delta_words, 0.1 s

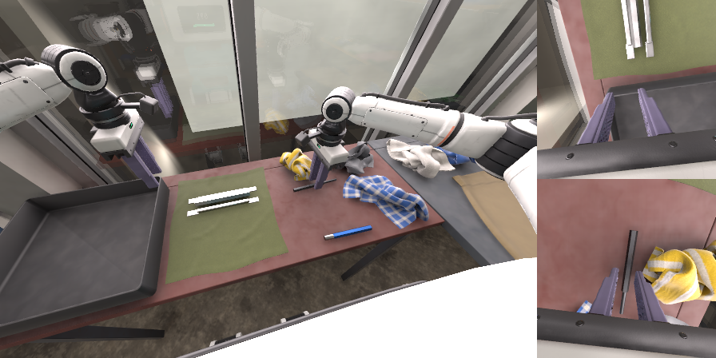R 156 449 384, 0 100 0, -30 0 95, 28. L -311 360 326, 1 100 0, 25 0 -97, 41. Base. Head -14 49. Camera 1277, 0 75 66, 100 0 0

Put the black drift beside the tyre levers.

R left 1 down 10 tipaway 0 B500500500
